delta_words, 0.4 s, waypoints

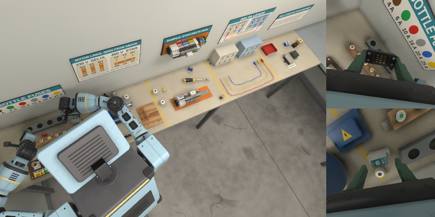R -412 1454 542, -1 100 1, -99 -1 -16, 67. L -611 1307 351, -45 69 57, 44 -38 81, 63. Base. Camera 1560, 13 91 40, 99 -14 0

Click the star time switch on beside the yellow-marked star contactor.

R right 3 down 44 away 5 ccw 3 L right 1 close 9 B500500500
